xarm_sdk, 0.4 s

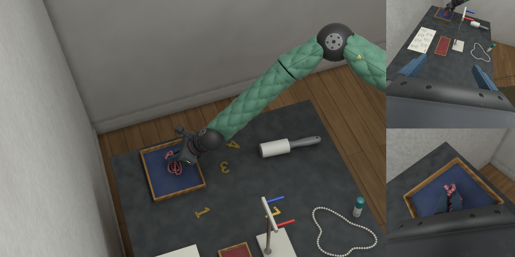R 953 -705 59, 65 -33 -69, -45 -89 0, 7. L 757 95 347, 10 -81 -58, -99 -9 -5, 110. Camera 1057 430 1760, -10 -58 -81, -96 28 -8
right.set_servo_cartesian([953.0, -705.1, 59.0, 179.8, -46.6, -26.4])
right.set_gripper_position(53)
left.set_servo_cartesian([756.5, 95.4, 346.6, -175.1, -54.6, -88.6])
left.set_gripper_position(850)

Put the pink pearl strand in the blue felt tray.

right.set_servo_cartesian([952.5, -709.0, 40.5, 179.7, -46.6, -26.4])
right.set_gripper_position(35)
left.set_servo_cartesian([756.7, 95.3, 346.4, -175.0, -54.7, -88.7])
